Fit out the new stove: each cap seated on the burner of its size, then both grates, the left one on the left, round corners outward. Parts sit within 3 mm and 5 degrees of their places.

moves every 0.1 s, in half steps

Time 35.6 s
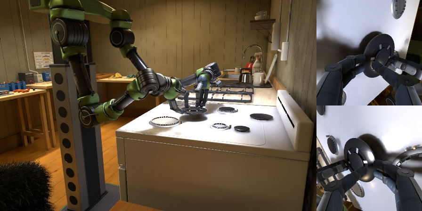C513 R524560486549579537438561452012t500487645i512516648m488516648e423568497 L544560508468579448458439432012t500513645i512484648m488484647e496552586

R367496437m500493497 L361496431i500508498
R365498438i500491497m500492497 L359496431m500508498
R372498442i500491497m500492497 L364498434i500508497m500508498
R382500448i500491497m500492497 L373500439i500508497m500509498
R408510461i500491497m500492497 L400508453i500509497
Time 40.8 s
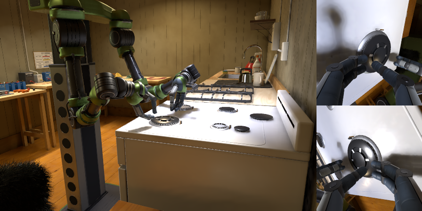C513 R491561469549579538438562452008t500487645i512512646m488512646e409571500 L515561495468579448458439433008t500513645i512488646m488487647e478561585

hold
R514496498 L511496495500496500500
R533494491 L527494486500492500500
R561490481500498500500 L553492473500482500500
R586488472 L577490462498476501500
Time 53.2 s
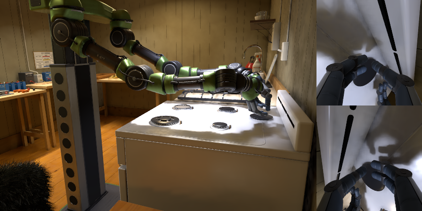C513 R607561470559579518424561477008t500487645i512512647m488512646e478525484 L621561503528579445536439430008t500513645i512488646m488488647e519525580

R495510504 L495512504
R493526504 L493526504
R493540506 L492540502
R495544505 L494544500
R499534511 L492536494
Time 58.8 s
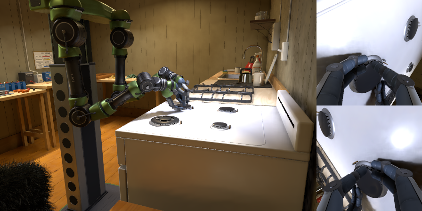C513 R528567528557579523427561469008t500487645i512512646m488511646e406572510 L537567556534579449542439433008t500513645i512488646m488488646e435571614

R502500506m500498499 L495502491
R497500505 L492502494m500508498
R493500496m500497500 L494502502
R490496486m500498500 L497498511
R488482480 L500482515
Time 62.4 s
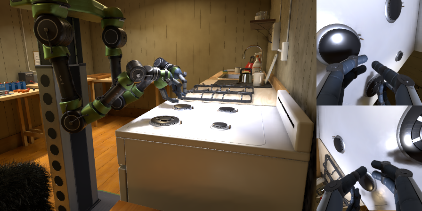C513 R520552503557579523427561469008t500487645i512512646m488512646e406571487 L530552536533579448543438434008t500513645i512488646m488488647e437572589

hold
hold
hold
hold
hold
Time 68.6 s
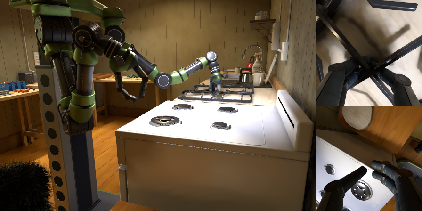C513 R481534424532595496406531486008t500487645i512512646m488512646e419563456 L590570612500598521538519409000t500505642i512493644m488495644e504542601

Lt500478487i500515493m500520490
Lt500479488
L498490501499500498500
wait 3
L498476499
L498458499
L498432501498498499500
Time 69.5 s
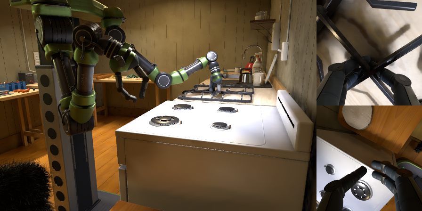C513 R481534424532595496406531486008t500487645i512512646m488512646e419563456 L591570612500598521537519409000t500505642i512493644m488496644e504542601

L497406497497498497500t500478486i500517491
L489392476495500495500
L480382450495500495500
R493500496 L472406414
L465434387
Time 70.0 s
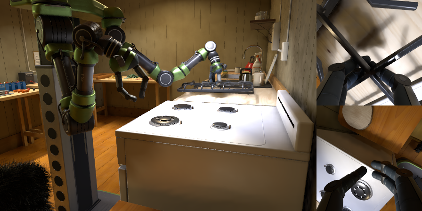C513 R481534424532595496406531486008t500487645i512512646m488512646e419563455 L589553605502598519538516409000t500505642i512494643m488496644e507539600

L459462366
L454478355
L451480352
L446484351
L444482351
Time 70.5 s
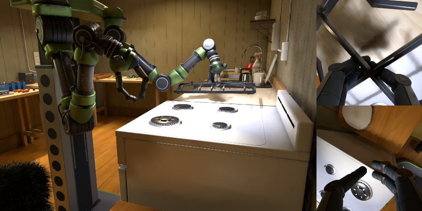C513 R481534424532595496406531486008t500487645i512512646m488512646e419563456 L581552578502598519538517409000t500505642i512494643m488496644e503544588

L443484354
L443482354498502499500
L441484354
L441484352
L439484353
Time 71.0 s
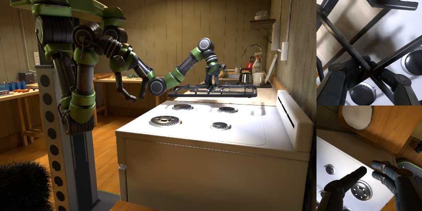C513 R481534424532595496406531486008t500487645i512512646m488512646e419563456 L571552551502598518538516409000t500505642i512494643m488496644e497548575

L435484356
L434484358
L434484358
L432484359
L432484359
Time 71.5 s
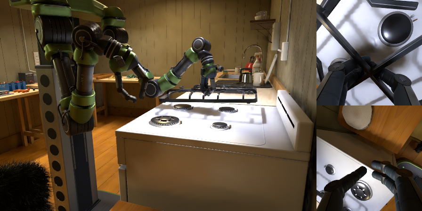C513 R481535423532595496406531486008t500487645i512512646m488512646e419563456 L559552524502598519538516409000t500505642i512494643m488496644e492549562

L430484360
L428482360
L427484363
L425484363
L423484366
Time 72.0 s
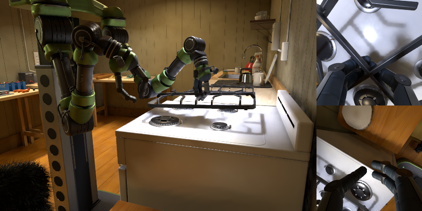C513 R481535423532595496406531486008t500487645i512512646m488512646e419563456 L546553497502598519538517409000t500505642i512494643m488496644e486547549

L422484366
L423484370
L427492379
L434502396
L453520426
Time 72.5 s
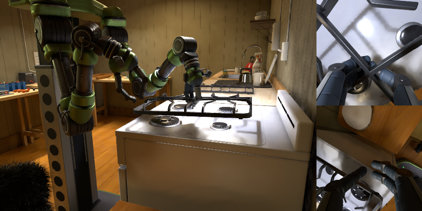C513 R481535423532595496406532486008t500487645i512512646m488512646e419563456 L533554473502598519537517409000t500505642i512494643m488496644e480543537

L469536457
L485542483
L493540498
L497524503
hold
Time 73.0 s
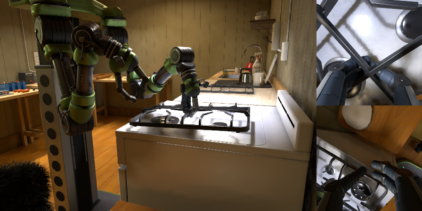C513 R481535423532595496406531486008t500487645i512512646m488512646e419563456 L531563470502598519538516409000t500505642i512494643m488496644e476545537

hold
hold
hold
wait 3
L497482503
L497480505
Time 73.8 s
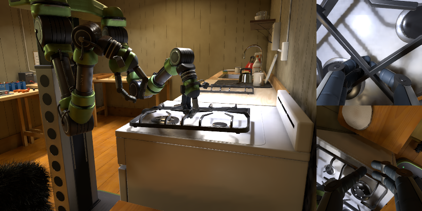C513 R481535423532595496406532486008t500487645i512512646m488512646e419563456 L531564470502598518538516409000t500505642i512494643m488496644e476546537

hold
hold
L497482503
hold
hold
L497490505499502504500
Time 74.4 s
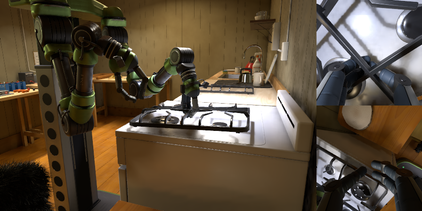C513 R481535423532595496406532486008t500487645i512512646m488512646e419563456 L531564470502598518538516409000t500505642i512494643m488496644e476546537

L498500507500502508500
L500512506498502509500
L500520506500502506500
L499520504
L497528505499500502500t500483490i500513494m500515493
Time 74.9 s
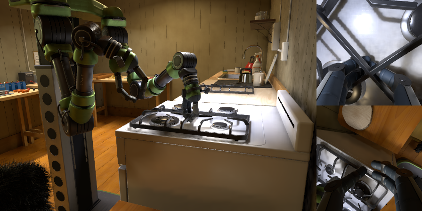C513 R481535423532595496406531486008t500487645i512512646m488512646e419563456 L531569471498598519535519408000t500505642i512494643m488496644e476547538

L497518503t500494497i500505498m500505498
Lt500501500i500499500m500499500
Lt500502500i500498500m500499500
Lt500503500i500497500m500498500
Lt500503500i500497500m500497500
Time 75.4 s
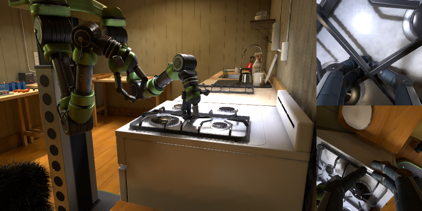C513 R481535423532595496406532486008t500487645i512512646m488512646e419563456 L531571471498598518536518408000t500508642i512491644m488492645e476547539

L499502504t500515502i500485502m500484501
Lt500520503i500481502m500478501
Lt500523503i500486502m500482501
Lt500521503i500494501m500492501
Lt500519502m500499501
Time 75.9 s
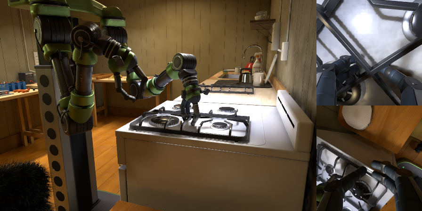C513 R480534423533594496406532486008t500487645i512512646m488512646e419563456 L531570471498598517536517408035t500525644i512474646m488473646e476547539

Lt500516502
L499508502t500518502i500496500m500498500
L499500502t500517502
L499490502
L499474502
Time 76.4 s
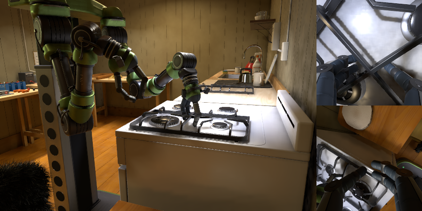C513 R481535423532594496406532486008t500487645i512512646m488512646e419563456 L531569471498598517536517408052t500540646i512471646m488471647e476547539

L499454502t500506501
L497432503t500496501
L497418503t500489500
L497422505t500488499
L499434502t500491499
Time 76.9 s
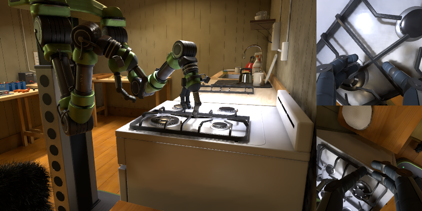C513 R481534423533594496406532486008t500487645i512512646m488512646e419563456 L531557471498598518536518408046t500534646i512470646m488471647e479543535

L499458504
hold
hold
hold
L499496502
hold
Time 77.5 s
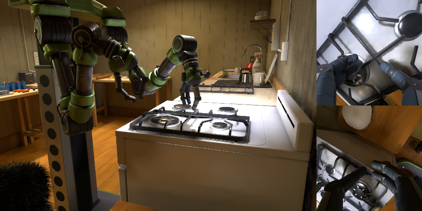C513 R481535423532594496406532486008t500487645i512512646m488512646e419563456 L531553471498598518536518408043t500531646i512470646m488471647e480541534

hold
hold
L499500502
hold
L501502502
L501500502
hold
L499498502
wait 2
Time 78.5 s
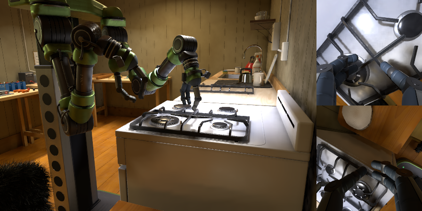C513 R481535423532594496406532486008t500487645i512512646m488512646e419563456 L531553471497598518536518408043t500531646i512470646m488471647e480541534

B500504500
B500514500
B500529500
B499544500
B499555500
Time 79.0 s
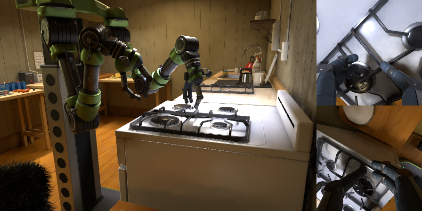C513 R485535435533594496406532486008t500487645i512512646m488512646e423563465 L535553482498598519536518408043t500531646i512470646m488471647e484541544

B499562500
B499562500
B499558500
B499548500
B500536499
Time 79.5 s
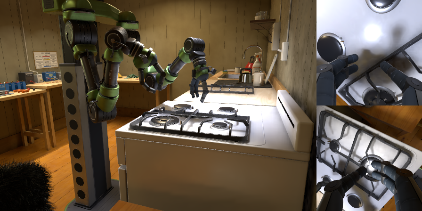C513 R497534463532595495406531486008t500487645i512512646m488512646e434563493 L547553510497598518536518408043t500531646i512470646m488471647e495541571

B500521500
hold
hold
hold
hold
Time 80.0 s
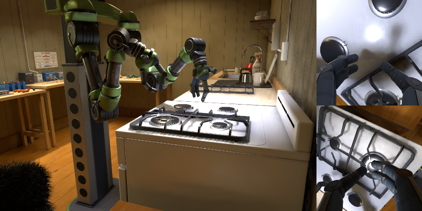C513 R497535464533594496406532486008t500487645i512512646m488512646e436563497 L547553512498598518536518408043t500531646i512470646m488471647e497541576

hold
hold
L506498521 B500500500
L512496534499500498500
L523494562499500496500
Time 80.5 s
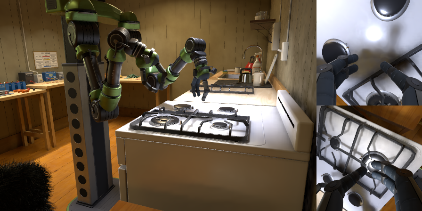C513 R498535465532594496406532486008t500487645i512512646m488512646e436563497 L549553515498598518536518408043t500531646i512470646m488471647e497541577

L537492589497500497500
L549490617497500497500
L556488634496500495500
L558490642
L560490643499498496500
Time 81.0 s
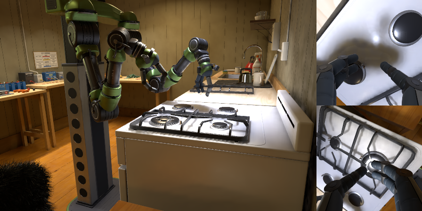C513 R498534465532594496406532486008t500487645i512512646m488512646e436563497 L558551537501599516536514408043t500531646i512470646m488471647e500547587

L560492643499498496500
L560492643499498496500
L560494643
L561494645
L561496645499500498500
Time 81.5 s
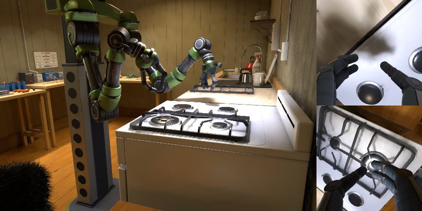C513 R497535465532594496406532486008t500487645i512512646m488512646e436563497 L570550563502599515537513408043t500531646i512470646m488471647e505550601

L561496645
L561498645
L560498643
L560498643500498500500
L560500643
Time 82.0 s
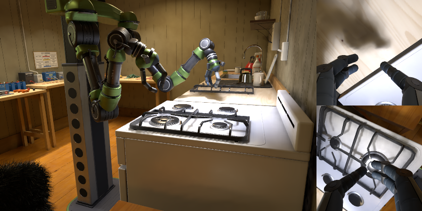C513 R498534465532594496406532486008t500487645i512512646m488512646e436563497 L582550590503599514538512408043t500531646i512470646m488471647e511550614

L561500645
L561502645
L560502643501500502500
L560504643
L560506643501500504500
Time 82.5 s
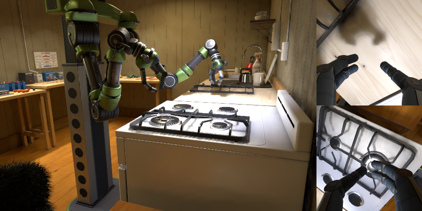C513 R498534465532594496406532486008t500487645i512512646m488512646e436563497 L594551617502599514538513408043t500531646i512470646m488471647e517546627

L560506643
L560506643501498504500
L560506643501498504500
L560508641501498504500
L560508641504500505500
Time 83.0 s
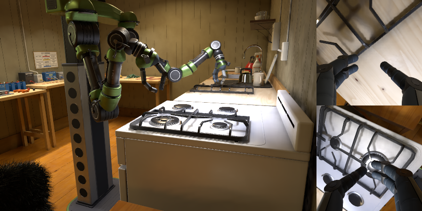C513 R498534465532594496406532486008t500487645i512512646m488512646e436563497 L606552644498599515538514409043t500531646i512470646m488471647e525538640

L560510641504500505500
L560510641504500505500
L556510634504498505500
L551508623504498505500
L540506601
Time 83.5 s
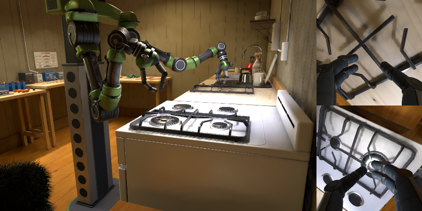C513 R498534465532594496406532486008t500487645i512512646m488512646e436563497 L617555670493598516538518409043t500531646i512470646m488471647e533522653

L530504577503500503500
L517502547
hold
hold
hold
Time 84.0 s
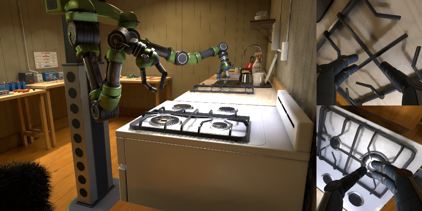C513 R498534465532595496406532486008t500487645i512512646m488512646e436563497 L621555678492598517538519409043t500531646i512470646m488471647e537511658

hold
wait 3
L495498497
L495498495
hold
L497496497
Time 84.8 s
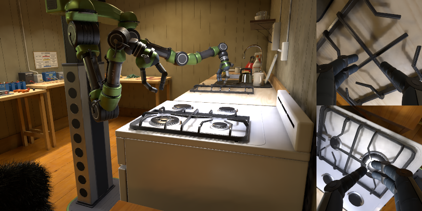C513 R498534465532595496406532486008t500487645i512512646m488512646e436563497 L620556678492598517538519409043t500531646i512470646m488471647e537512658

hold
L498496499
hold
L496500499
L497514503
L498530509
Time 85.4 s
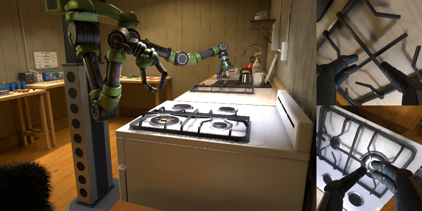C513 R498534465532595496406532486008t500487645i512512646m488512646e436563497 L620556677492598517538519409043t500531646i512470646m488471647e537512658

L498548509
L500560508499498498500
L499562504
L498558501
L498540499
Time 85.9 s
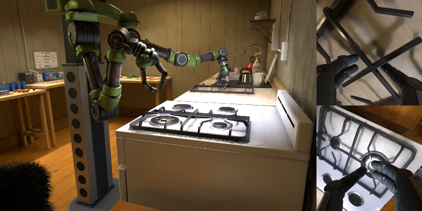C513 R498534465532595496406532486008t500487645i512512646m488512646e436563497 L621567679493598517539519410043t500531646i512470646m488471647e536513658

hold
hold
L496502499t500496500i500504500m500504500
Lt500496500m500505500
Lt500496500i500504500m500505500
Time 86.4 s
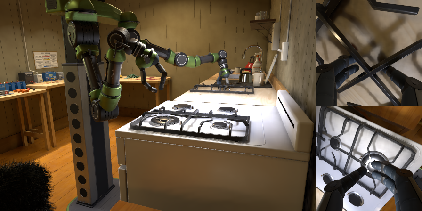C513 R498534465532594496406532486008t500487645i512512646m488512646e436563497 L621569679493598517539518410038t500528645i512473646m488473647e536514658

Lt500496500i500504500m500505500
Lt500496500i500504500m500505500
Lt500496500i500504500m500505500
Lt500496500i500504500m500505500
Lt500496500i500504500m500505500
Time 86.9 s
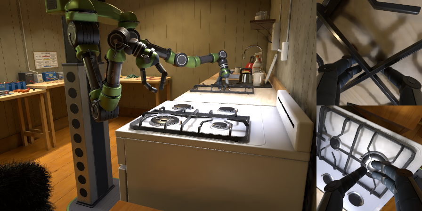C513 R498534465532595496406532486008t500487645i512512646m488512646e436563497 L621569679493598517539518410026t500522645i512478646m488480647e536514658

Lt500496500i500504500m500505500
Lt500496500i500504500m500505500
Lt500496500i500504500m500505500
Lt500496501i500504501m500505500
Lt500496501i500504501m500505500
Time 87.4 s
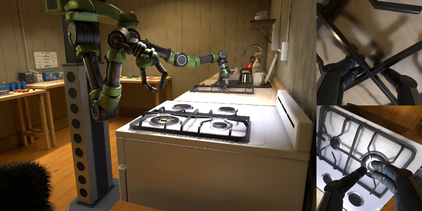C513 R498534465532595496406532486008t500487645i512512646m488512646e436563497 L621570679493598517539519410014t500516645i512484646m488487647e536514658

Lt500496500i500505500m500505500
Lt500495500i500506500m500505500
Lt500494500i500506500m500506500
Lt500496498i500504498m500504498
Lt500487493i500511495m500511495
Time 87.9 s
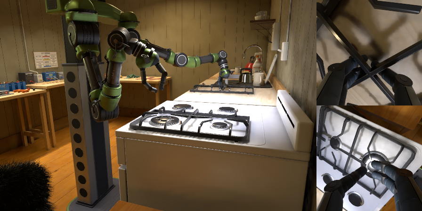C513 R498534465532595496406532486008t500487645i512512646m488512646e436563497 L621570679493598517539519410003t500512646i512489647m488493647e536514658

Lt500478487i500518491m500518490
Lt500473483i500521489m500522488
Lt500476485m500520489
Lt500478487i500517492
Lt500479488i500516493
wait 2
L498476499
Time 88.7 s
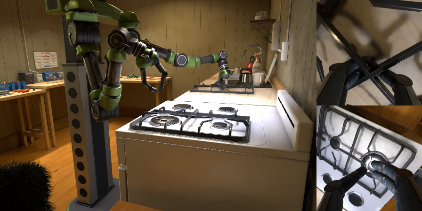C513 R498534465532595496406531486008t500487645i512512646m488512646e436563497 L621570679492598518538519410000t500506641i512495644m488497644e536514658

L498458501
L498434501
L497410497497498497500t500478487i500517492
L490390480495498495500
L482376457495500495500
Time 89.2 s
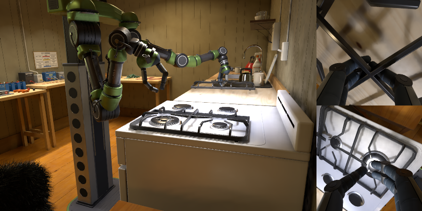C513 R498534466532595495406531486008t500487645i512512646m488512646e436563497 L621561679493598516539518410000t500506642i512495644m488498643e535514658

L472398427
L464426400
L454456378498500499500
L448474365
L445478360
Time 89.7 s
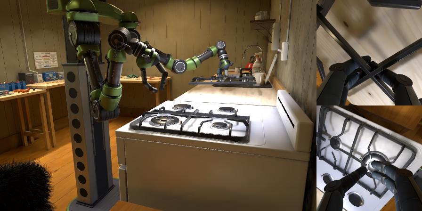C513 R498534465532595496406531486008t500487645i512512646m488512646e436563497 L614552659494599515539516409000t500506642i512495644m488498644e532525650

L442478358
L442480358
L440480359
L442482358
L440484359
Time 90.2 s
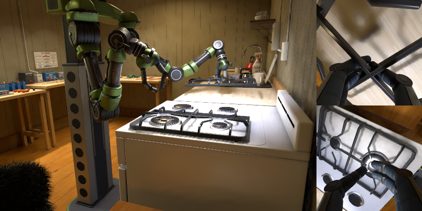C513 R498534465532595496406531486008t500487645i512512646m488512646e436563497 L604552633494599515539516409000t500506642i512495644m488498644e526537637

L438484359
L437482362
L437482362498502501500
L437482362
L437482362
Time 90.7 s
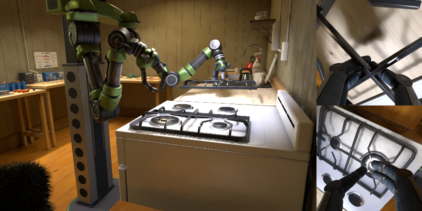C513 R498534465532595496406531486008t500487645i512512646m488512646e436563497 L593552607494599515538516409000t500506642i512495644m488498644e520544624

L435484362
L433484363
L433484363
L431484363
L432482365
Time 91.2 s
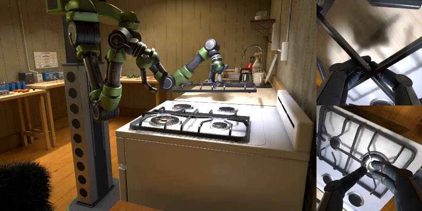C513 R498535465532595496406531486008t500487645i512512646m488512646e436563497 L581552581494599515538516409000t500506642i512495644m488498644e514547612

L430482366
L430484366
L430484368
L428484368
L429484370
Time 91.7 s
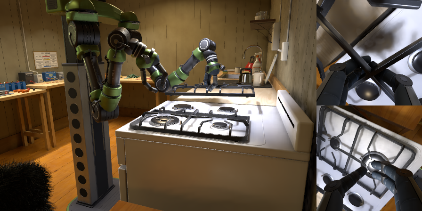C513 R498535465532595496406531486008t500487645i512512646m488512646e436563497 L569552556493599515538516409000t500506642i512495644m488498644e508548599

L427484373
L433494384499502498500
L441506400
L459522433
L475536461498500499500
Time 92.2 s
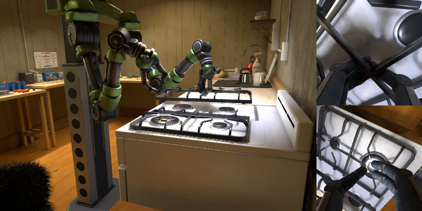C513 R498535465532595496406532486008t500487645i512512646m488512646e436563497 L558555536494599516537517409000t500506642i512495644m488498644e501547589

L487540485
L495538497
L498520501
hold
L499492502
